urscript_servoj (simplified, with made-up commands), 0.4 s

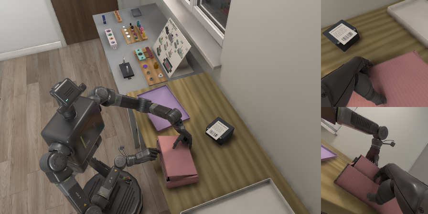R joints 36 22 -82 115 -38 -50 76, 393 111 966, 59 43 -68, 55 41 73, 28, tips 15 17 124, 15 76 126, 6 44 74, -10 40 66, -22 39 59. L joints 42 32 -28 95 44 -91 71, 536 199 986, -8 -54 -84, -80 -46 38, 69, tips 16 10 123, 15 -104 124, 7 -44 74, -10 -40 66, -22 -39 59. Torso joints 374. Base. Camera 691 -591 2304, -22 61 -76, 95 32 -2
right: servoj([0.6210, 0.3917, -1.4266, 2.0035, -0.6658, -0.8755, 1.3316])
right: rq_move(181)
right: set_thumb([0.015, 0.017, 0.124])
right: set_index([0.015, 0.076, 0.126])
right: set_middle([0.006, 0.044, 0.074])
right: set_ring([-0.010, 0.040, 0.066])
right: set_little([-0.022, 0.039, 0.059])
left: servoj([0.7350, 0.5601, -0.4888, 1.6574, 0.7670, -1.5929, 1.2462])
left: rq_move(72)
left: set_thumb([0.016, 0.010, 0.123])
left: set_index([0.015, -0.104, 0.124])
left: set_middle([0.007, -0.044, 0.074])
left: set_ring([-0.010, -0.040, 0.066])
left: set_little([-0.022, -0.039, 0.059])
set_torso([0.374])
set_base([0.000, 0.000, 0.0000])

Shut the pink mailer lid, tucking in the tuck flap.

right: servoj([0.6653, 0.4174, -1.4189, 2.1524, -0.5594, -0.9842, 1.2382])
right: set_thumb([0.015, 0.017, 0.125])
right: set_index([0.014, 0.076, 0.126])
right: set_middle([0.006, 0.043, 0.075])
right: set_little([-0.021, 0.039, 0.060])
left: servoj([0.7171, 0.5673, -0.4994, 1.6795, 0.7298, -1.5665, 1.2499])
left: rq_move(111)
left: set_thumb([0.013, 0.006, 0.124])
left: set_little([-0.021, -0.039, 0.059])
set_base([0.000, 0.000, -0.0002])
